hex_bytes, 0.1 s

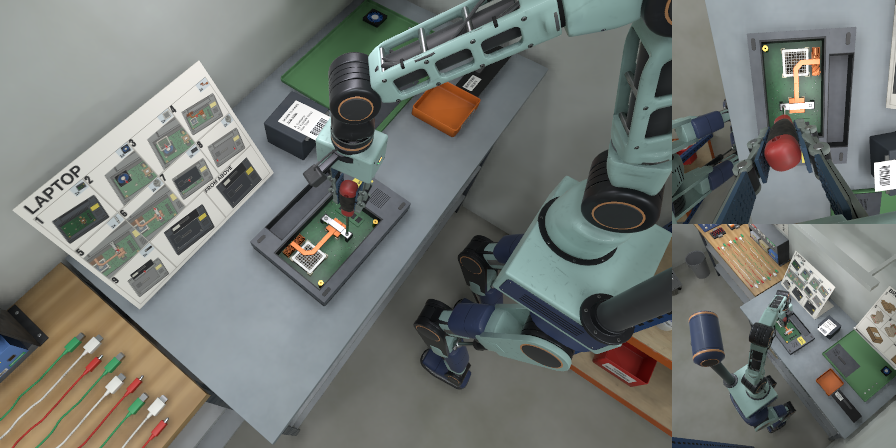R 27 700 405, 1 100 1, -88 0 47, 31. Base. Camera 884, 0 89 45, 100 0 0

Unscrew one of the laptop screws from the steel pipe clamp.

7FC8068007FD7F353DFEC800800800
